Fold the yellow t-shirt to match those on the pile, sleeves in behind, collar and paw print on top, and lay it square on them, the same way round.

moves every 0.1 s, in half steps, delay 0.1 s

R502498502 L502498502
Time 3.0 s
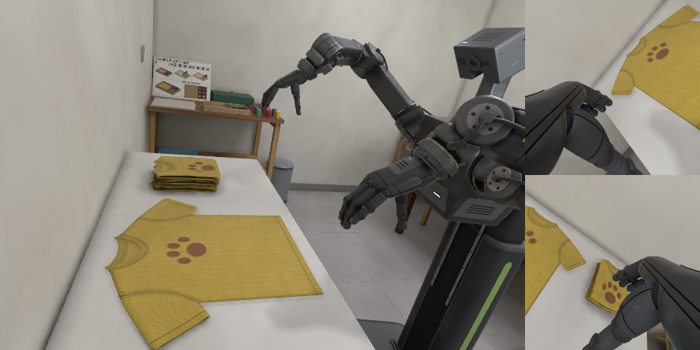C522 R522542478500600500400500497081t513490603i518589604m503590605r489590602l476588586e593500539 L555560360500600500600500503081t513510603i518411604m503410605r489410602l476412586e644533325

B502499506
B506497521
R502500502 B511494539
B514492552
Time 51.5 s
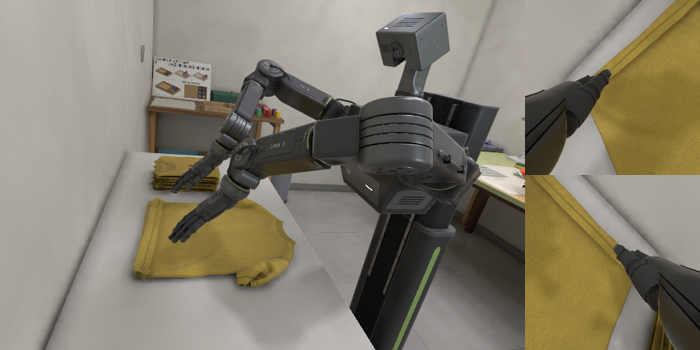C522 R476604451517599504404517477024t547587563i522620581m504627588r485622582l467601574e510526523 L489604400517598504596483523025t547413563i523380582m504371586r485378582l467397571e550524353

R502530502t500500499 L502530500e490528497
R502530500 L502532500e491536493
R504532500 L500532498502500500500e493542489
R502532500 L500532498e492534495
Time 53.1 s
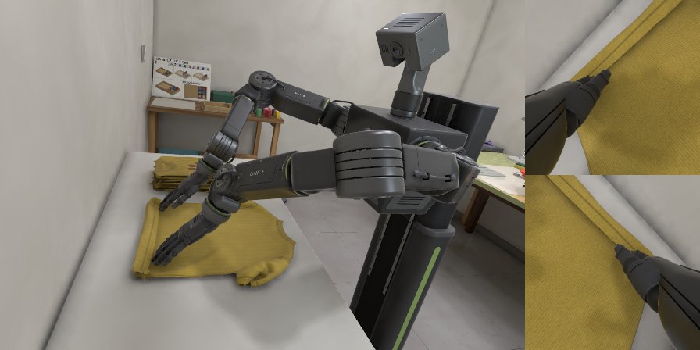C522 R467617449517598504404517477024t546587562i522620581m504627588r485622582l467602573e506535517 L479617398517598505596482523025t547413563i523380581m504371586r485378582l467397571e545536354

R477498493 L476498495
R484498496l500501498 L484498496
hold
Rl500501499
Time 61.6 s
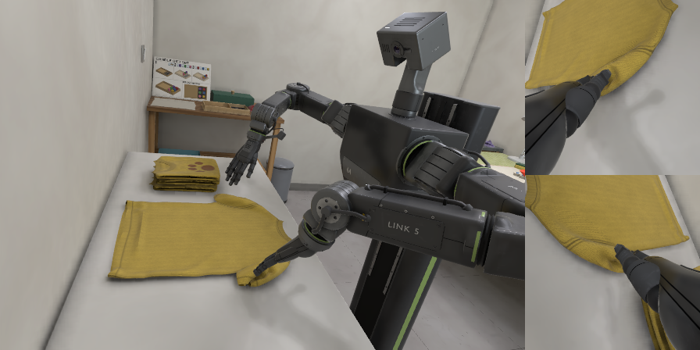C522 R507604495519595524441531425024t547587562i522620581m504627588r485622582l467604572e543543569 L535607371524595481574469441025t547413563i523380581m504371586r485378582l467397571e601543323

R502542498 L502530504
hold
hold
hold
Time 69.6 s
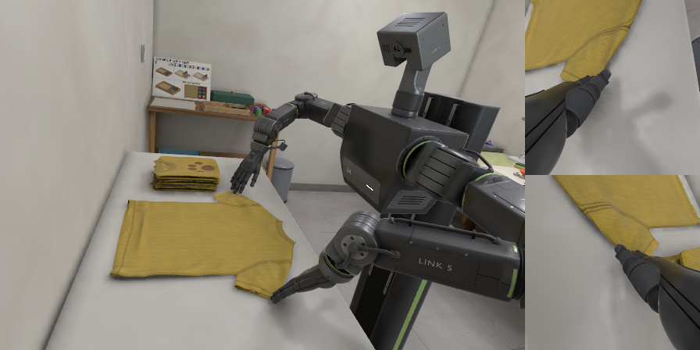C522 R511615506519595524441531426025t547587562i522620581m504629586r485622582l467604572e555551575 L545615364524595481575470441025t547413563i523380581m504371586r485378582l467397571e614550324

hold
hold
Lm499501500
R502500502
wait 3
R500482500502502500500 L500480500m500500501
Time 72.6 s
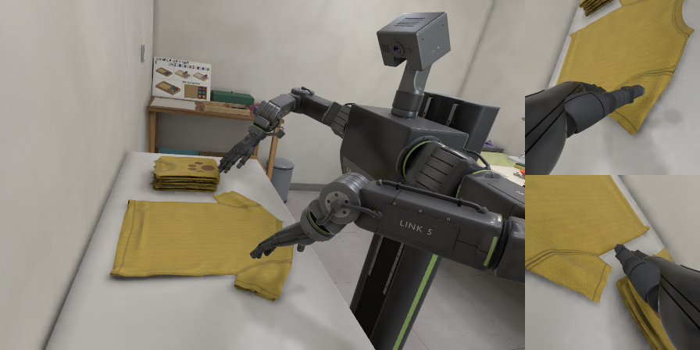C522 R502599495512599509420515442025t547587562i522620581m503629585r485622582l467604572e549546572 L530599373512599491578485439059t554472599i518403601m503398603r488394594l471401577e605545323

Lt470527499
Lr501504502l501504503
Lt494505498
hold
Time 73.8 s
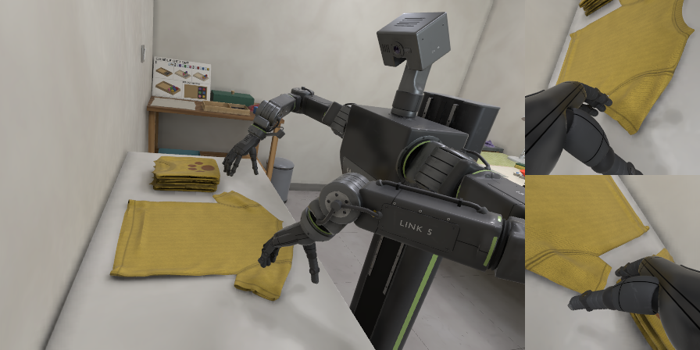C522 R502599495512599509420515442079t527501606i518592603m504593604r489595600l474593582e549546572 L530599373512599491578485439081t513510603i518411604m503410605r490409603l476412586e605545323

Rt486488497
Rt492494498
Rt497496499
Rl500499501
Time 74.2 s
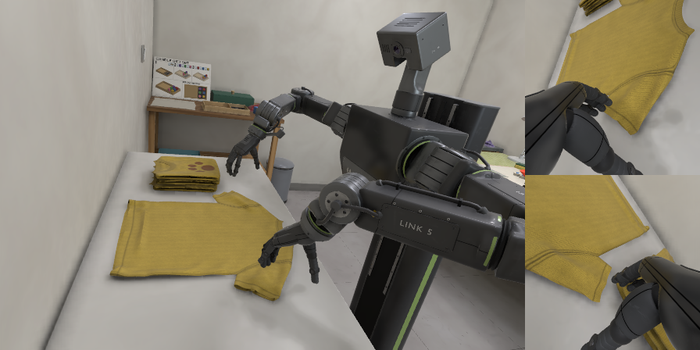C522 R502599495512599509420515442081t512490603i517585605m504590605r489590602l476588585e549546572 L530599373512599491578485439081t513510603i518411604m503410605r490409603l476412586e605545323

Rl500499501
Rl500500501
hold
hold
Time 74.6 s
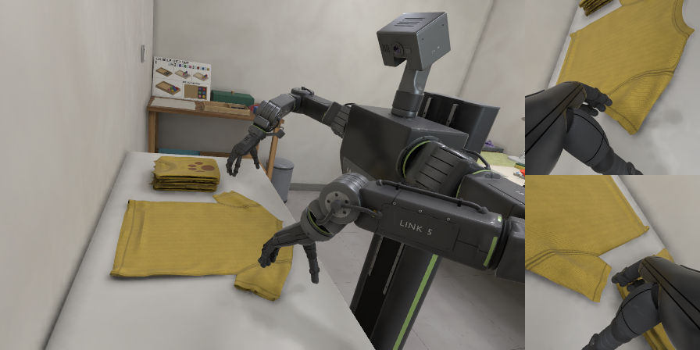C522 R502599495512599509420515442081t513489603i517585605m504590605r489590602l477586587e549546572 L530599373512599491578485439081t513510603i518411604m503410605r490409603l476412586e605545323

Rl500502499
hold
hold
hold
hold
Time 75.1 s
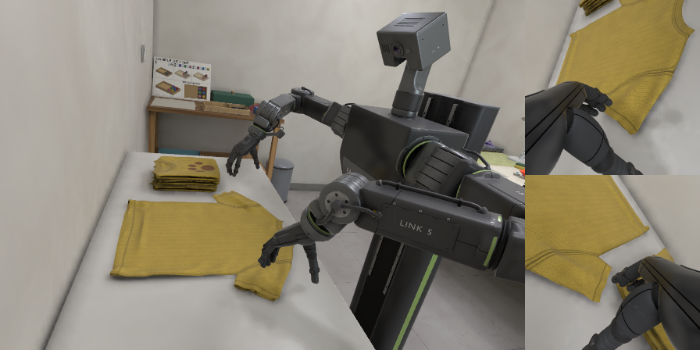C522 R502599495512599509420515442081t513489603i517585605m504590605r489590602l476588586e549546572 L530599373512599491578485439081t513510603i518411604m503410605r490409603l476412586e605545323

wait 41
R484494484498504504500t500501500i500502499m500498500r500499500l500499501 L494500517502502504500t500497501i500503501m500504500r500504500l501502501
R467488468495508508500t500504501i501500500r500495500l500496502 L488500533505504507500i500502501m500503500r500503500e478486502
R451484455495512510500t500517504i500494502m500493501 L483500550507506509500t500498501l500501501
R441484448495514512500t500506501i500498499m500495500l500498501 L480498558509506509500t500498501i500502501m500502500r500502500l500501501
R438484443493514511500i500500499m500495500r500497500 L479498564509506511500
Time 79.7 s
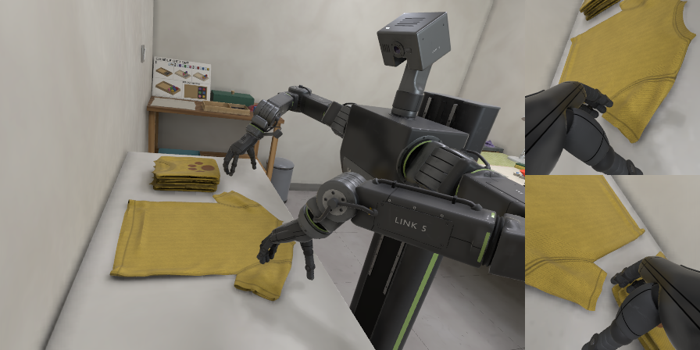C522 R497597490509599506417511445073t513498606i518581607m504585605r489585602l476584588e541543568 L528599378509599493577489437081t513508604i518413605m504413605r490413603l476414587e601543323

R436484443493516511500t500499499i500500499m500495500r500496500l500498501 L479498566509508511500t500497500i500503500m500503500
R436484443493514511500i500498499r500496500l500496502 L477498570507508511500t500495501i500503500m500501500r500502500l500502501
R434486443493514511500i500496500m500495500r500496500l500495503 L476498574507508509500t500488502i500506501m500502500r500504500l500503501
R432488442495514510500t500500499i500496500r500496500e438480441 L475500580507508509500t500498500i500501500
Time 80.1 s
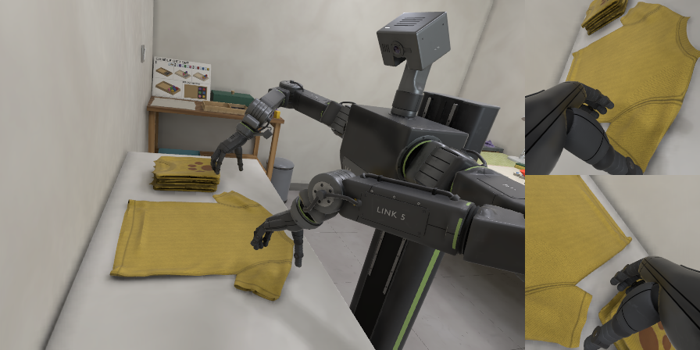C522 R486595482504600503413505452068t513499605i518579605m504580605r489581602l476582589e531540561 L524599388503600497575495434075t513504605i518417605m504415605r490415603l477416588e593541324

R431490444495514508500t500502499i500496500m500496500r500496500l500498501e440480437 L473500582505508507500t500491501i500505501m500504500r500504500l500502501
R431494446497514506500r500496500l501497501e444480436 L473500586506508505500t500504499i500500499m500502500r500501500l500501501e413480525
R429496450497514506500t500504500i500496500m500496500r500496500l500496501 L473500588504508502500t500499500i500501500m500502500r500503500l500503502e408478533
R427500452498514504500t500505500r500496500 L472500594502508502500t500489500i500506500m500504500e401480542
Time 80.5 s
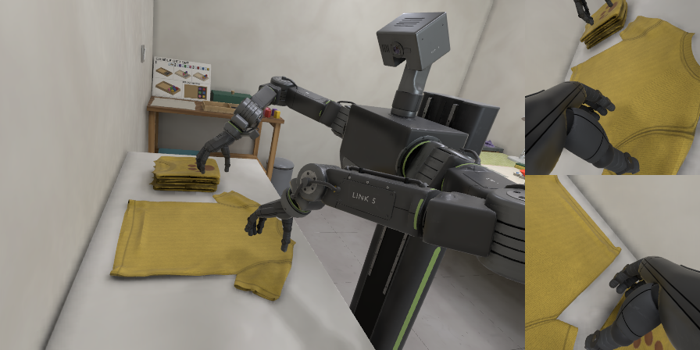C522 R475594473501600501409501458062t513501604i517575605m504575605r490576602l477578591e522537551 L520599401500600499572499431067t513499605i518421606m504418605r490419603l477418589e580539328

R425502452498516504500t500506500i500497500m500499500r500496500l500496501 L470500595502508502500t500499499i500503500m500505500r500504500l500501500e398484552
R423506452500516502500t500516500i500492500m500496500r500497500 L469500599502506502500t500502499i500499500m500501500l500502501
R422508454500516502500t500503500i500496500m500496500r500496500l500497500 L469502601502506502500t500496500i500503500m500504500r500504500l500503501
R424510456500514502500t500502500m500498500l500498500 L469504603502506500500t500500499i500501499m500502500r500501500
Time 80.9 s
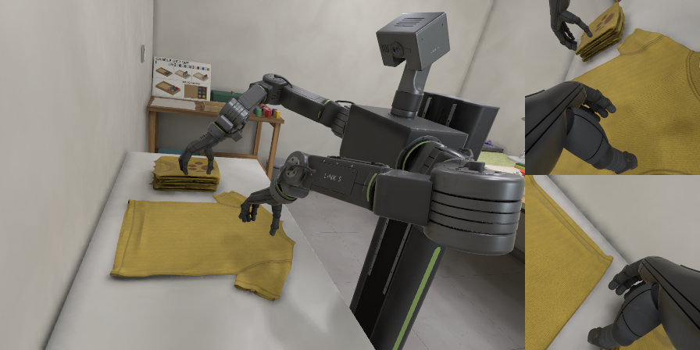C522 R463595465500600500406500466047t513511605i517569605m504572605r490572602l477573592e515536541 L515599415500600500569500428062t513497605i518423606m504422605r490423602l477422591e564536336

R424512458500514502500t500508499i500494500m500495500r500497500l500497500 L469504605500508500500t500495500i500502500r500503500l500502501
R428514460500512502500t500500499i500499500m499500500r500498500 L469506607500508500500t501486499i500507500m500505500e409500581
R430516462500512502500t500507499i500496499m500497499r500497500l500497500 L469506607500508502500t500499500i500504500r500504500l500503500e414500587
R435518467500510502500t500497500i500501500m500498500 L469506605t500495500i500504500m500503500
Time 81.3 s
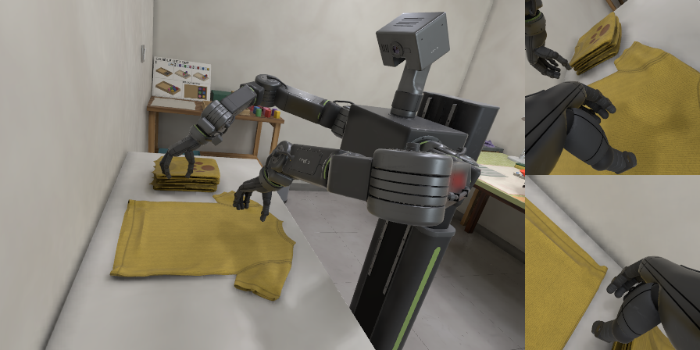C522 R452597459500600500404500473040t513515604i517565605m503569605r490568602l477570592e509538530 L509600431500600500566500425047t513487605i518429606m504426605r490426602l477425592e550536348

R441518472t500499500i500499500r500498500 L469506603502506502500t499505500m500503500r500503500l500502500
R446518476500504502500t500501500i500499500m500500501r500498500l500499500 L471506602l500501500
R452516481t500508500i500495500m500499500r500497500l500498500 L471508602502504502500t500502500i500502500r500502500l500502500
R456516483t500501500i500499500 L471510602500504500500t500497500m499500500r500502500e448510591
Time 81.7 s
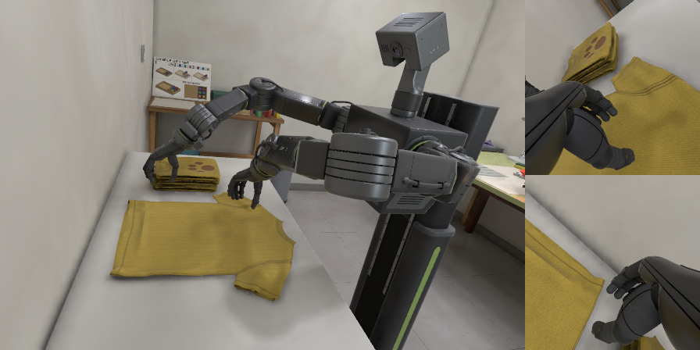C522 R442600454500600500403500476038t513515604i517564605m504567606r490566602l477568592e506540521 L504601447500600500564500423047t513490605i517430606m504430605r490429602l477428592e540538361

R459516486t500508499i500496499m500496499r500498500l500497500 L471510602500504500500t500490499i500504500m500501500r500503500l500502500
R463516488t500498500i500501500m500496500l500498500 L474512598500504500500t500498500i500501500
R467518488i500500501m500498500r500498500l500498500 L474514594502504502500t500493499i500505500m500504500r500503500l500502500
R471520491t500499500i500500501m500501500 L477516588502504502500t500504500i500501500
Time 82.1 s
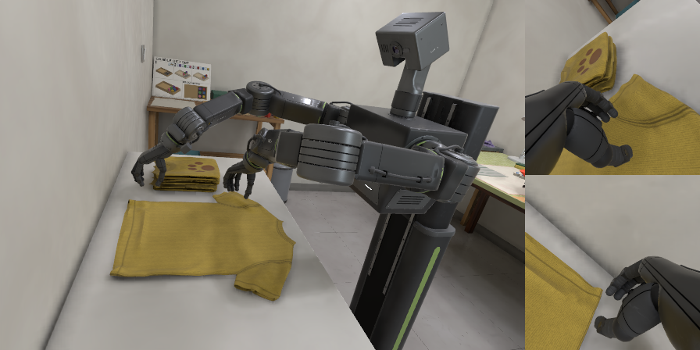C522 R435602452500600500403500477030t513520604i517562605m504563605r490563602l477565592e505543515 L500603463500600499562499422040t513484604i517433606m504431605r490432603l477430592e533539376

R477522492t500498500m500499500 L477518582t500502500i500501500m500502500l500502500
R483524494 L480524574m500502500e482522575
R486528495t500499501 L481530564i500501500r500501500l500502500e487524565
R490536497500500504500e498520484 L484540555504500502500l500501500e490546553
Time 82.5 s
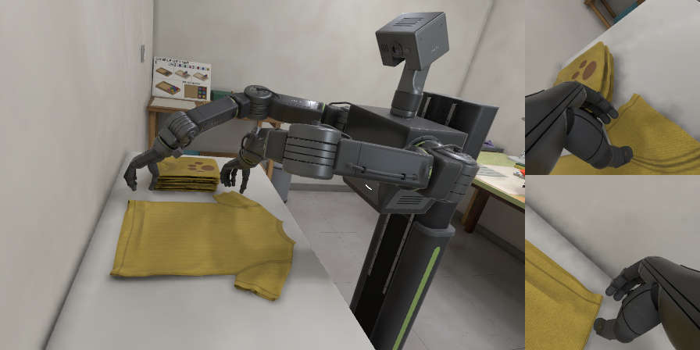C522 R431606451500600500403500476032t513517604i517561606m504562605r490562602l477564592e504546512 L496606475500600500561500421039t513486604i517435606m503434605r490434603l477432592e529543388

R494542497e497516488 L487548545504500504500m500501500e494564540
R498534496500500504500i500501500e497518490 L493540529504500504500e498558522
hold
hold
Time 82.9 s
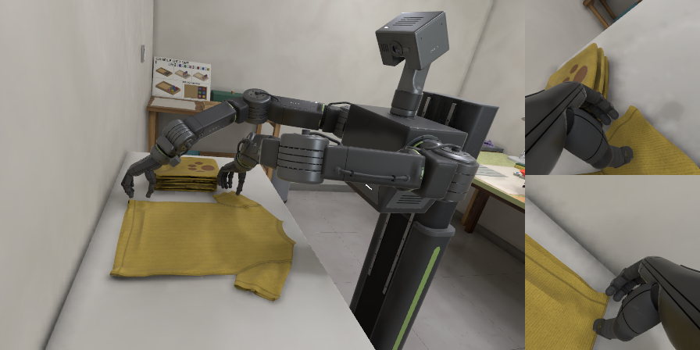C522 R430612451498600500403498476032t513517605i517562606m504562605r490562602l477564592e504549510 L494613482499600501561502421038t513486604i517436606m503435605r490434603l477433592e529551393

hold
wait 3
Lr499500499
hold
hold
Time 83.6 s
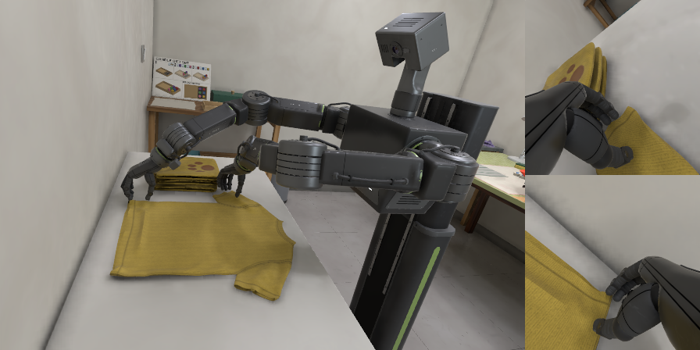C522 R430613451498600500403498477032t513517605i517562606m504562605r490562602l477564592e504549510 L494614483498600502561503421038t513486604i517436606m503435605r489435602l477433592e529552393

hold
R504500498 L502502498
R504504496 L504504498e503520494
R504510496 L504508498r500500501e503528494
R502512496 L504510496e503534494
R502514498 L504512496e502532496
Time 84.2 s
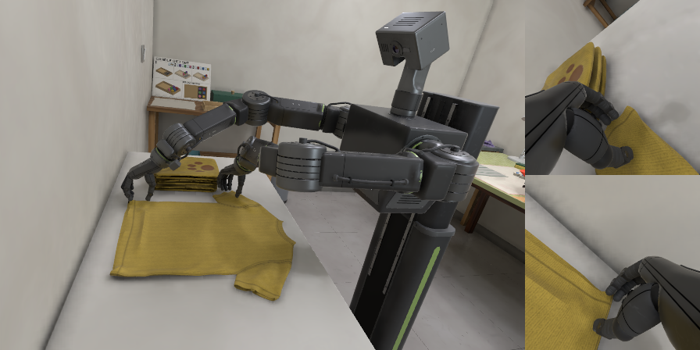C522 R430614450498600500403498477032t513517605i517562606m504562605r490562602l477564592e504550509 L494614483498600502561503421038t513486604i517436606m503435605r489435602l477433592e529555393

R502514498 L504512496500500498500e502530496
R504512498 L506510497e505532492
R504512498 L506510497e505530494
Le505524494
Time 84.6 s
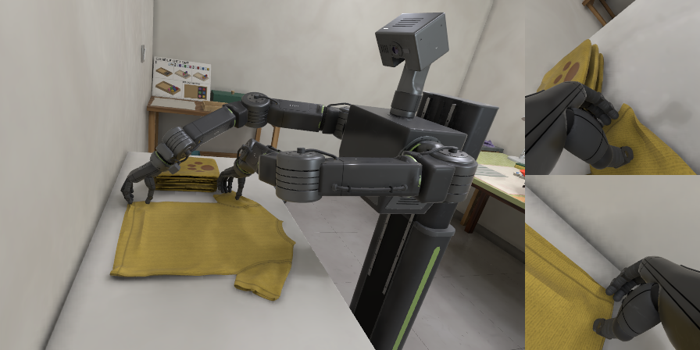C522 R430616450498600500403498477032t513517605i517562606m504562605r490562602l477564592e504551509 L494616482499600502561502421038t513486604i517436606m503435605r489435603l477433592e529559392

hold
hold
hold
hold
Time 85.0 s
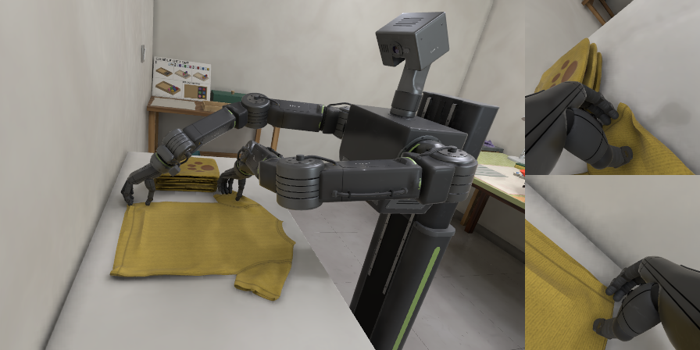C522 R430617450498600500403498477032t513517605i517562606m504562605r490562602l477564592e504551509 L495617482499600502561502421038t512486604i517436606m503435605r489435603l477433592e530561391

R502500498t500499499
R502502498 L502504500
hold
R502504498t500499500
hold
L502504498
Ri501499499 Lm500499501
Rt500499501 Lt501501501
R504504500t500500501i500499500r500497500l500497500 Lt501497500i500503499m500501500r500505500l500505500
R506504501t501511498i499494499m500497499r500494500l500494500 L504506496t501489499i500507499m500503500r500507500l500507500
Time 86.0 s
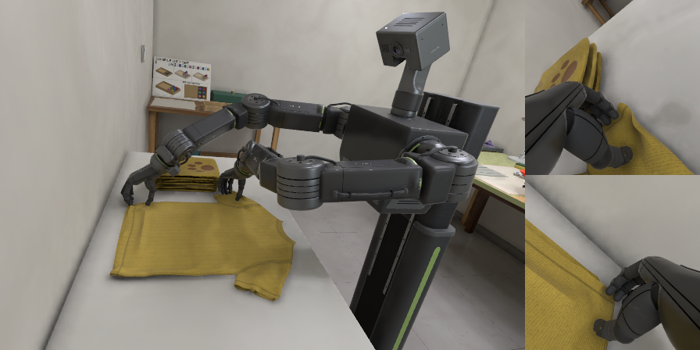C522 R430617450498600500403498477032t512517604i518561605m504562605r490562602l477564592e504552508 L495617482499600502561502421037t512486605i517436606m503436605r489435603l477433592e530561392

R506504501t503522494i499488498m500494499 L505506494t502479495i500512498m500506499
R506504501t504531488i499483495m500491497r500496500l500496500 L505504494t503470490i500516496m500509498r500504500l500504500
R506502501t503524490i500486496m500492498r500497500l500496500 L505504494t503474490i500515496m500510498r500504500l500504500
R508500501t501512495m500494499r500496500l500495500 L507502495t501488496i500508498r500506500l500506500
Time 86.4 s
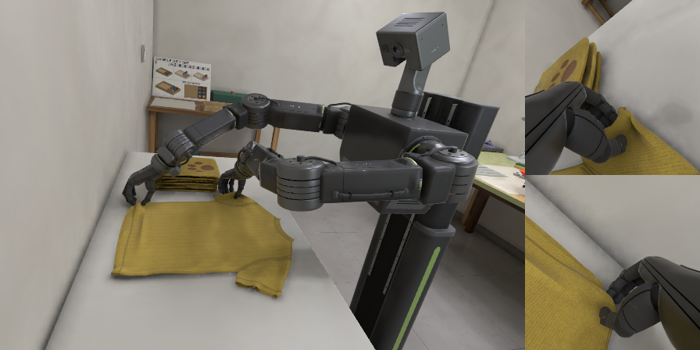C522 R431618450498600500403498477002t514538599i517551603m504555603r490556602l476558592e504552509 L495617482499600502561502421004t514463599i517450603m503443604r489442603l476440592e530561391

R508502501t501509497i500490498m500496500r500495500l501495500 L507502495t500497500i500505499r500506500l500506500
R508502501t501506498i500491498 L507502493t500501501i499504500m500502501r500505500l501505500
R508504501m500496500r500496500l500497500 L507504493t500502502r500504499l501504500
R508504501t500504499i500492498r500496500l500497500 L507504493t499504502i500502500
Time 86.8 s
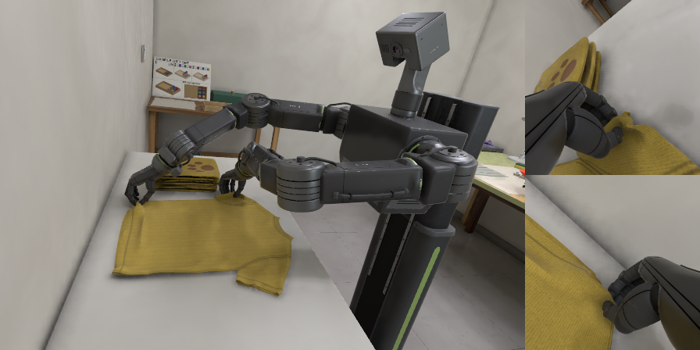C522 R431617450497600499403497477000t514538600i518550604m504552603r490551602l477552592e504551510 L496617481499600502561502421002t514463600i517450604m503447604r489448603l477447592e530561390

R508504501t500505499l500497500 L507506493t500500501i500503499m500502500r500503500l500503500
R508506501t500505499 Lt500500501i500502500
R508506503t501510496i499489497m500495499r500498500l500498500 L505504492t500494498i500505499m500503500r500502500
R508506503 L507504493t501490496i500508498m500504500r500502500l500501500
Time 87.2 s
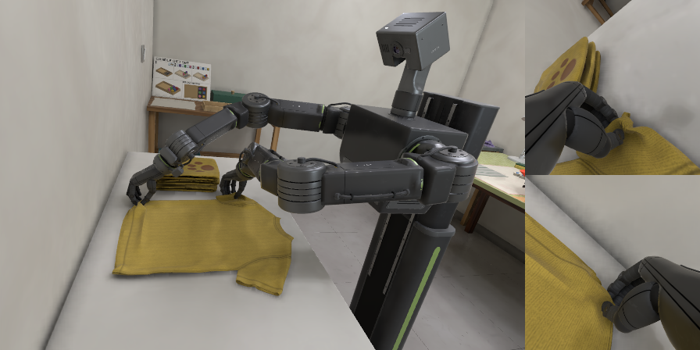C522 R432617450497600499403497476000t515538600i518550605m504551604r490547602l477549592e504551510 L496617481498600502561503421002t514465602i517451604m503448604r489451603l477450592e530561389

R508506503t501516492i499485494m500493498l500498500 L507506493t502482490i500513495m500507498r500502500l500501500
R508506503t502518491i499484493m500493497r500498500 L507506493t502481490i499513495r500502500l500502500
R508506503t502519490i500483493m500492497l500498500 Lt503479489i499515494m501507498r500502500
R508506503t503520490i500482493m501492497 L505504492
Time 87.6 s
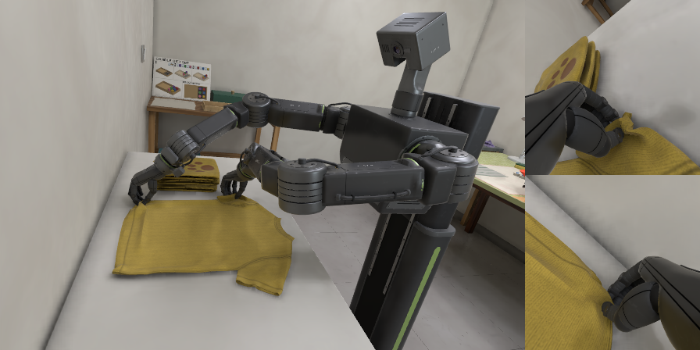C522 R433617450497600499403497477000t513538601i516550605m503549605r490545603l477547592e504551511 L497617480498600502561503421000t514463601i518451605m503451603r489453603l477452592e530561388

R508506501 L505506492t503479488i499516493r501502499l500501500
R508506501t502520489i499481492m501491496r500499500l500499500 L507506493t502478488m500508498r501502499l500502500
R508504503t504521488r500498500l500498500 Li497517493
R506506503 L504504496r500502500
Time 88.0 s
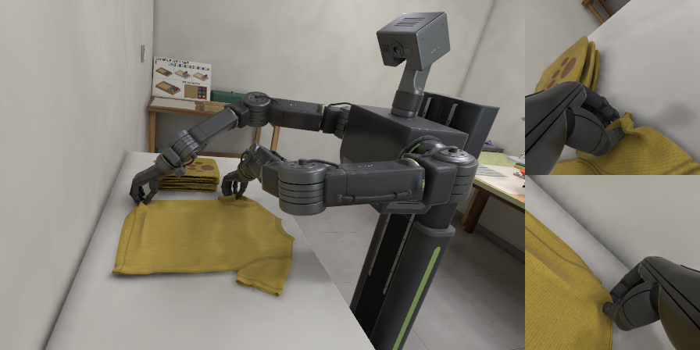C522 R434617451497600499403497476000t513538601i513551605m503549605r490544603l477546592e504551512 L497617479498600502561503421000t514463602i518451605m504451604r490455602l477454592e530561387

Ri503480492 Lt503478488l500501500
R504504500 L502506496t504477488i503518493m501508497r500502500l500501500
hold
Rm501491496 Lt504477487l500501500
